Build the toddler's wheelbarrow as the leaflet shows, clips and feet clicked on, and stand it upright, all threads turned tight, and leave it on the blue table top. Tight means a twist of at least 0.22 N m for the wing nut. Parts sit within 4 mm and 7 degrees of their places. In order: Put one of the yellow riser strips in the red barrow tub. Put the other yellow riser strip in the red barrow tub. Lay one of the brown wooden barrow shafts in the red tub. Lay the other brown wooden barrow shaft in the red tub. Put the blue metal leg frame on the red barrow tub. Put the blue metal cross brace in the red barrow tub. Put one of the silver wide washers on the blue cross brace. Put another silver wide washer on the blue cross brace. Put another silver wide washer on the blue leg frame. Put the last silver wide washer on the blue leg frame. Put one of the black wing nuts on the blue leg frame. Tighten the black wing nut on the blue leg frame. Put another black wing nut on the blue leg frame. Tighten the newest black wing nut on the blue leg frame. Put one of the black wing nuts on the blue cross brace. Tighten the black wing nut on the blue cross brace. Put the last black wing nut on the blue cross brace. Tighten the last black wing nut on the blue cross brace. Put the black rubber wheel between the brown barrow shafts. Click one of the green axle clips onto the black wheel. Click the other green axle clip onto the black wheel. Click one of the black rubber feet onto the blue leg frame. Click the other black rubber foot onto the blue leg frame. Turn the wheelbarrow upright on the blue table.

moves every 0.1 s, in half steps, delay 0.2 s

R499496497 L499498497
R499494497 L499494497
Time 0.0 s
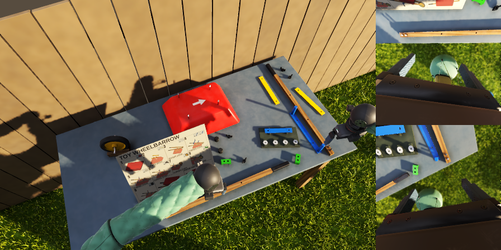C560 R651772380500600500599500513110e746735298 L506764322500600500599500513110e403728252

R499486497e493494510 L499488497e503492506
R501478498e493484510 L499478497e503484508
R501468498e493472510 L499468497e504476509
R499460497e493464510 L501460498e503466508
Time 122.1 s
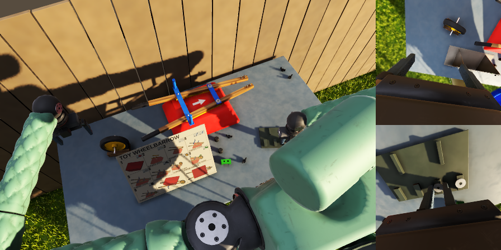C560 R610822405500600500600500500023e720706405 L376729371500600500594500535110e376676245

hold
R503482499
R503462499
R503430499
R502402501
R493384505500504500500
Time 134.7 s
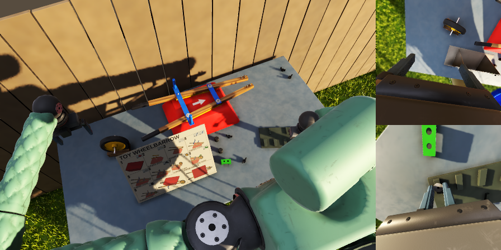C560 R623821405500600500400500501023e732706389 L376729371500600500594500535110e376676245

R455392504500496500500e488482523
R427406507500494500500
R397436511500490500500
R380464514500490500500
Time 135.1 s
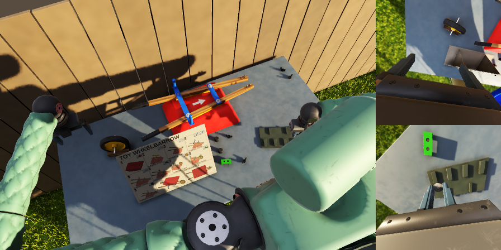C560 R618802406500600500400500499023e734700389 L376728371500600500594500535110e376676245

R373480519500490500500e391566601
R373484522500490500500e383558597
R375484527500490500500e378552590
R376486530501490503500e374544581
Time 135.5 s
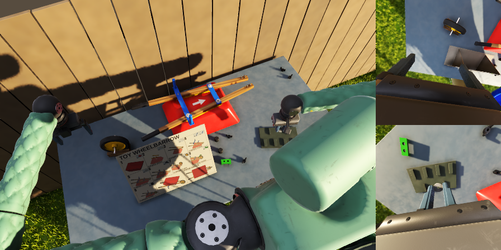C560 R594793409500600500400500492023e717711407 L376729372500600500594500535110e376676245

R377486537501490503500
R375484540502490501500
R377484544500492500500
R380486548500492500500
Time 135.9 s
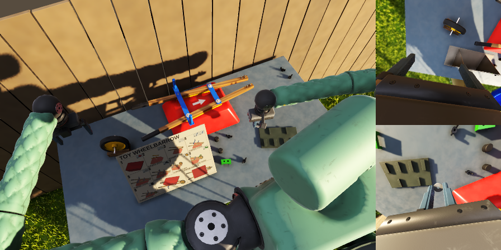C560 R567790415500600500401500485023e692720423 L376729371500600500594500535110e376676245

R383486551501490503500e376508548
R382486553501490503500
R385484555502492501500
R384486557502492501500
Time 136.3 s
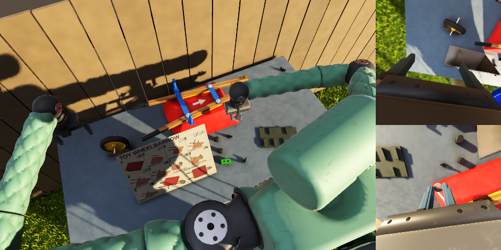C560 R540788425500600499402500478023e666724435 L376729371500600500594500535110e376676244

R387486560502492501500
R388488563502492501500
R386486567502492501500
R388486567502494501500
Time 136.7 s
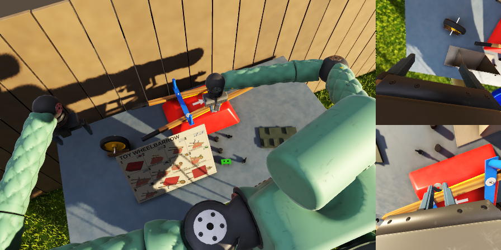C560 R515785437501600500404500472023e641724441 L376729371500600500594500535110e376676244

R389486568501494503500
R392486568501492503500
R395490567502492501500
R407494562502494501500
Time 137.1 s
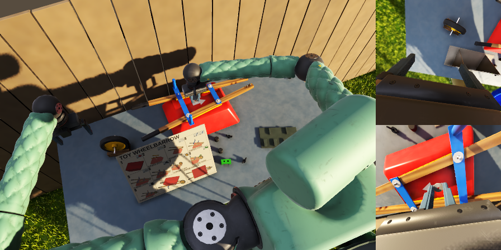C560 R491783452501600499405500467023e617722443 L376729371500600500594500535110e377676244

R440510541
R480526517
R503524504
hold
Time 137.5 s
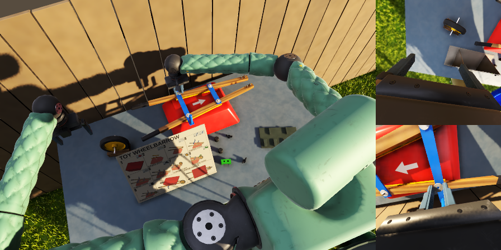C560 R471783463501600499407500463023e596719441 L375729371500600500594500535110e377676244

hold
hold
hold
R498498508
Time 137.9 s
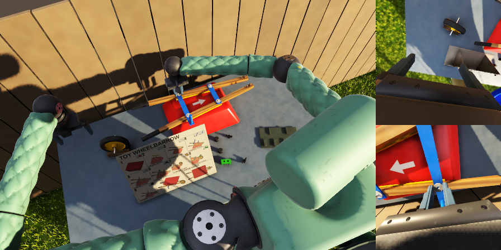C560 R471786464500600500407500463023e596720441 L376728371500600500594500535110e377676244

R496500516
R497500514
R502502510
R502506505
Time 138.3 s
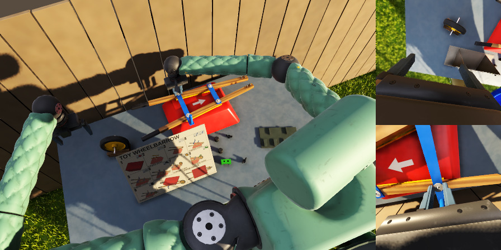C560 R470786466500600500407500463023e594720441 L376729371500600500594500535110e377676244

R502510501
R501514498
R503514499
R504508497
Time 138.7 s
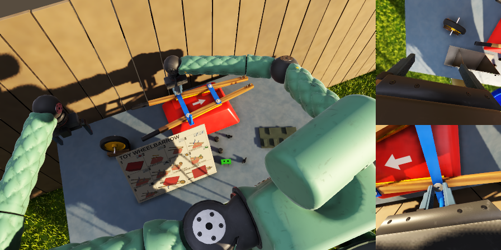C560 R470788467500600500407500463023e594720440 L376728371500600500594500535110e377676244

hold
hold
R503498499
R503498499500500500512
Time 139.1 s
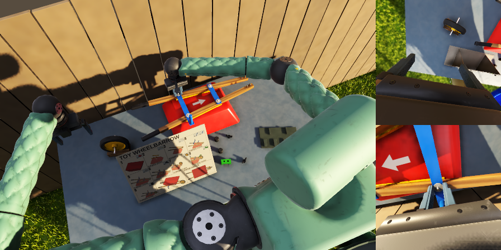C560 R470791467500600500407500463023e594722440 L376729371500600500594500535110e377676244

hold
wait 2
R501492498
R501478498
R507460495500498500500
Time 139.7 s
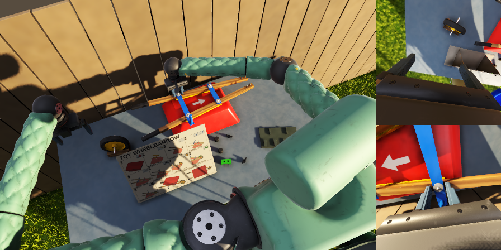C560 R470791467500600500407500463035e593722440 L376729371500600500594500535110e377676244

R529440479500488500500
R555434459500478500500
R581454441500470500500
R600480426500462500500
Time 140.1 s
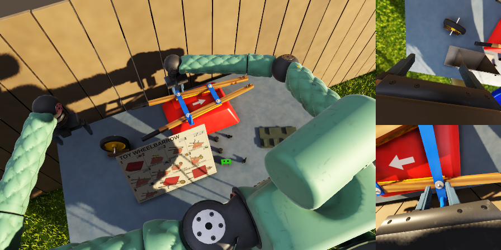C560 R472784466500600500408500460035e597718442 L376729371500600500594500535110e377676244

R608496419500458500500
R609498417498458499500
R606500418498458499500
R606502418498458499500
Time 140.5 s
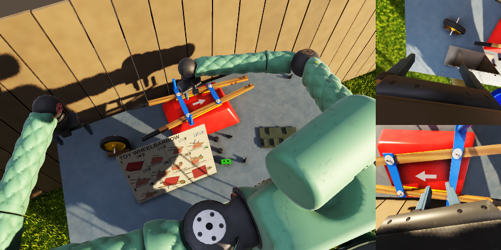C560 R491778452500600501421500438035e618717445 L376728371500600500594500535110e377676244

R609506417498456499500e590494493
R609516417498458499500
R601536424498460499500
R594558429498464499500
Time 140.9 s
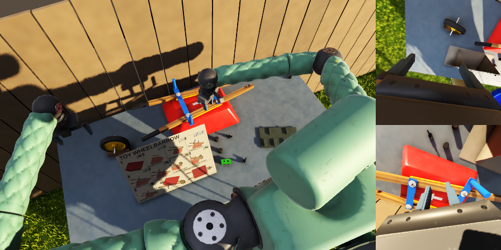C560 R513779435500600501444500417035e639716444 L376729371500600500594500535110e377676244

R578584442498470499500
R558602454498478499500
R538614470500486500500e516546479
R520608483500492500500e499544484
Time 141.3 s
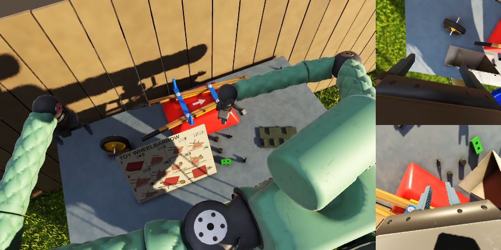C560 R532790421500600500467500406035e656719440 L376728371500600500594500535110e376676244

R510584494500496500500e491538486
R504552497e491526491
R504524497e490512497
hold
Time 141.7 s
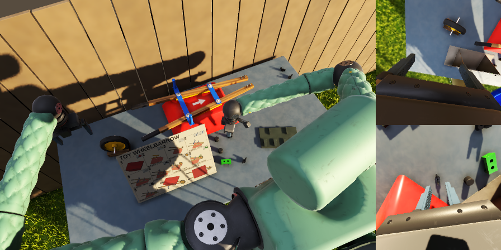C560 R537812417500600500474500403035e658728435 L376729371500600500594500535110e376676244

hold
hold
R501510503500502500500
R503524504500504500500
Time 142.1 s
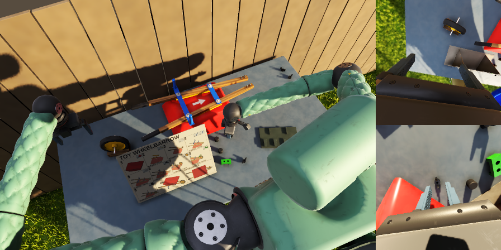C560 R537816416500600500474500403035e658729435 L376728371500600500594500535110e376676244

R504534502
R504534502
R503528499
R503522499
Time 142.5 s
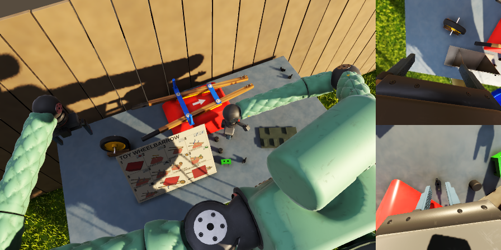C560 R537820417500600500473500404035e658732434 L376729371500600500594500535110e376676244

R503512499
hold
hold
R503496499500502500465
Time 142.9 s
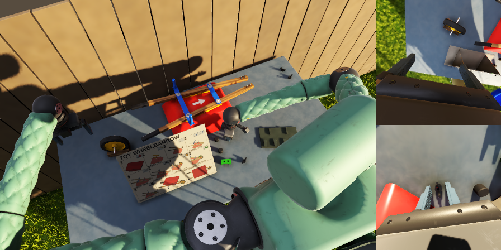C560 R537826417500600500473500404035e657734433 L376728371500600500594500535110e376676244

hold
hold
hold
hold
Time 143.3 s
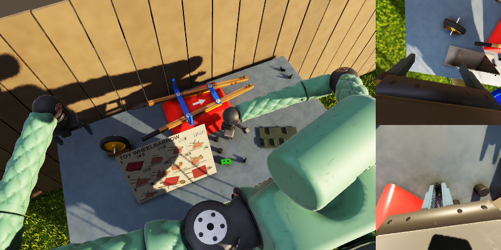C560 R537826417500600500472500404016e657734433 L376728371500600500594500535110e376676244

hold
R501482498
R501460498
R502428501
R502402501e503456520
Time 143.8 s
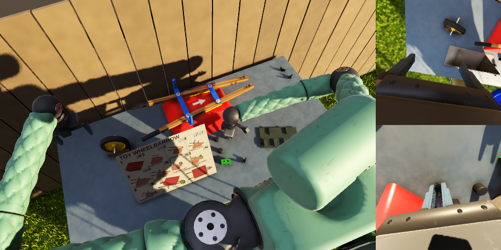C560 R537823417500600500472500404016e657734433 L376729371500600500594500535110e376676244

R500380500500498500500e503444524
R497372501500494500500e499442524
R485386512500478500500e482444526
R466406525500460500500e462446530
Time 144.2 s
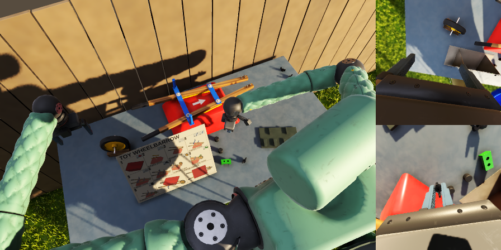C560 R537802417500600500473500404016e659725436 L376728371500600500594500535110e376676244

R451438537498444499500
R446470542498436499500
R444486543500432500500
R444486543502432501500
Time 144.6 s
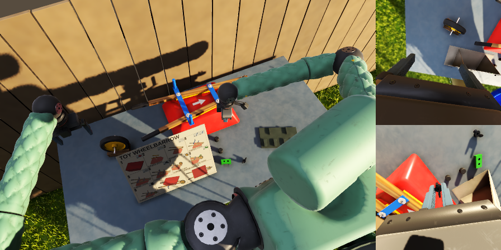C560 R529786423500600500504500400016e654714442 L376729371500600500594500535110e376676244

R445488541501432503500
R442486542501430503500
R445488541500432500500
R444486543500432500500
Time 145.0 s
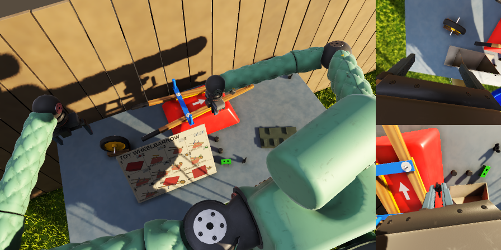C560 R516784433500600500552500414016e642708446 L376729371500600500594500535110e376676244

R443486544500430500500
R443488544502430501500
R445488544502434501500
R445488541502432501500
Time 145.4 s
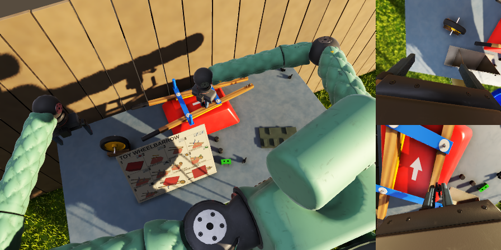C560 R504781442501600500587499450016e630704448 L376729371500600500594500535110e377676244

R445486541499432502500
R444486543499432502500
R445486544502432501500
R445486541502432501500
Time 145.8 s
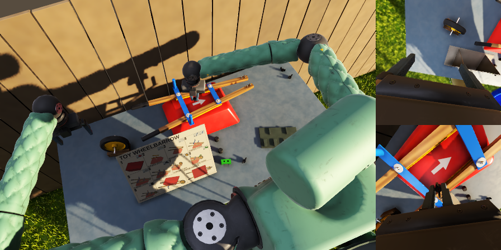C560 R491780451500600499600500498016e618700449 L376729371500600500594500535110e377676244

R444486543502432501500
R444486543502432501500
R447490540502434501500
R452496536500438500500
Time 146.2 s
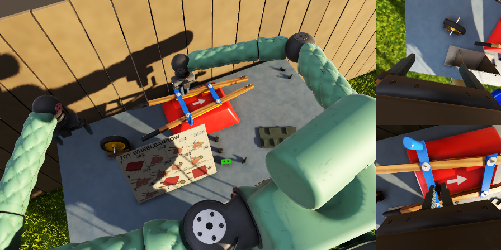C560 R479777461500600500589500546016e605697448 L376729371500600500594500535110e377676244

R469512524500460500500
R490524511502484501500
R502520501
R505506498
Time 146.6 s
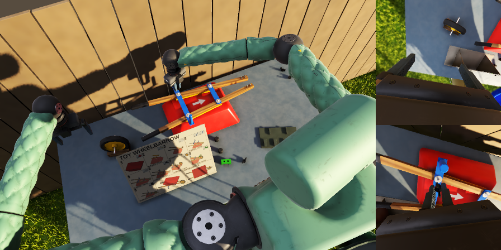C560 R470779467500600500567500574016e593697446 L376729371500600500594500535110e377676244

R504498497
hold
hold
hold
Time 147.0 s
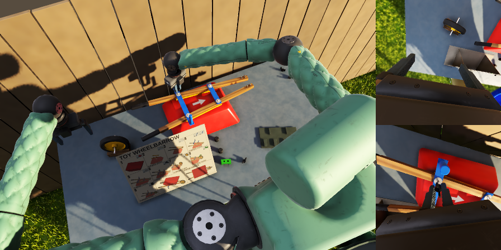C560 R470781467500600500567500574016e593698446 L376728371500600500594500535110e377676244

hold
hold
R505494498
hold
hold
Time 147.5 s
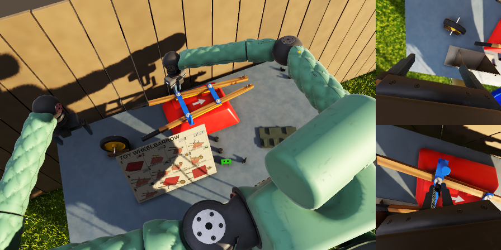C560 R470781467500600500567500574016e593698446 L376729371500600500594500535110e377676244

hold
R501508498
R500518500
R502526501
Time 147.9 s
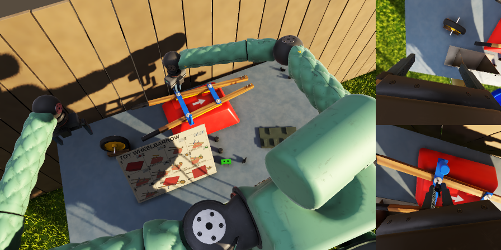C560 R470781467500600500567500574016e593698446 L376728371500600500594500535110e377676244

R502524501500496500500
R504518497500478500500
R502510496500458500500
R504504497500450500500
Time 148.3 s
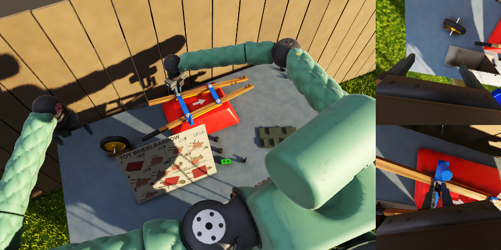C560 R470787467500600500565500576016e592701445 L376729371500600500594500535110e377676244

R503504499500450500500
R503502499500468500500
R501504498
hold
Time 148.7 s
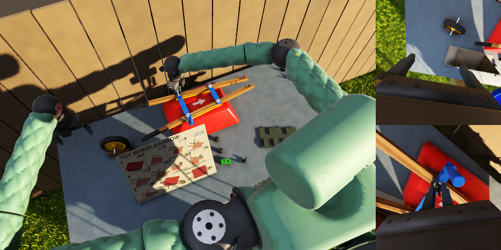C560 R470788467500600500535500594016e592701445 L376728371500600500594500535110e377676244

R501500498499508502500
R503500499499546502500
R503500499500588500500
R503500499500610500500
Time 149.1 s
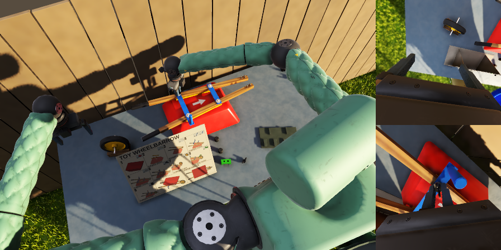C560 R470789467500600500538500593016e591702445 L376728371500600500594500535110e377676244

R501500498502614501500
R504500497502614501500
R504500497500614500500
R504500497500616500500
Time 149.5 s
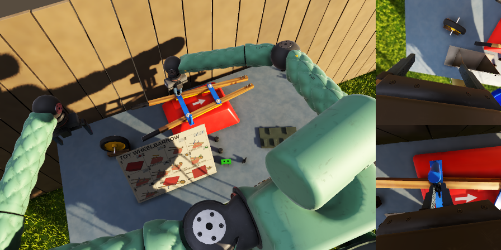C560 R470789467500600500591500540016e592703445 L376729371500600500594500535110e377676244

R502500496500614500500
R502500496500614500500
R502500496500616500500
R502500496500616500500e485544485
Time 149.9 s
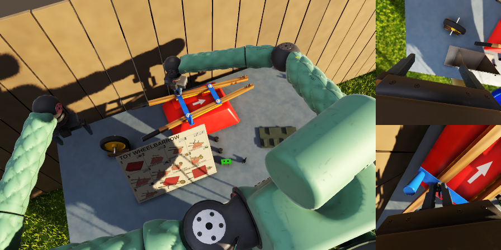C560 R470789467500600500592500461016e592706444 L376729371500600500594500535110e377676244

R502500496500614500500e489554483
R502500496500612500500
R502500496499614502500
R502500496500614500500
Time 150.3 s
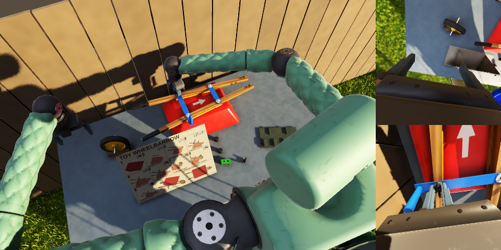C560 R470789467500600500534500406016e593712443 L376729371500600500594500535110e377676244

R502500496500614500500
R501500498500616500500
R501500498500614500500
R501500498502614501500
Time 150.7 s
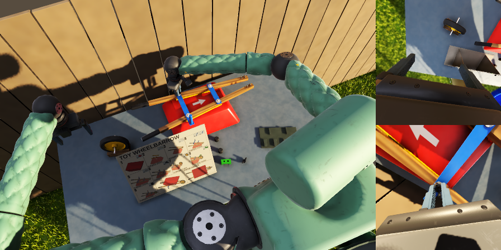C560 R470789467500600500455500411016e594716442 L376728371500600500594500535110e377676244

R501500498502616501500
R501500498500616500500
R501500498500620500500e479538480
R501500498500620500500
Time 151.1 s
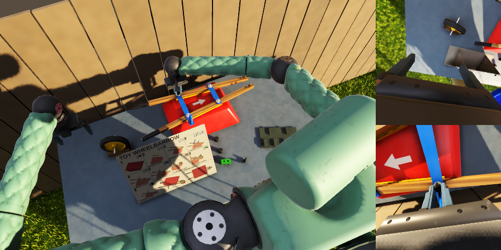C560 R470789467500600500404500472016e594721440 L376728371500600500594500535110e377676244

R501500498500618500500
R501500498500620500500
R501500498500618500500
R501500498500620500500
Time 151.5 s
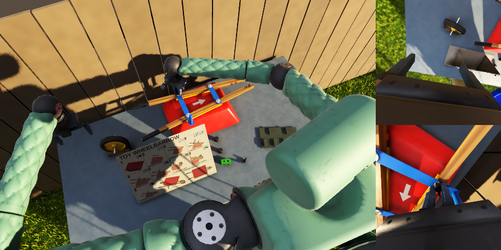C560 R470789467500600500416500554016e594727437 L376729371500600500594500535110e377676244

R501500498500616500500
R501500498500582500500
hold
hold
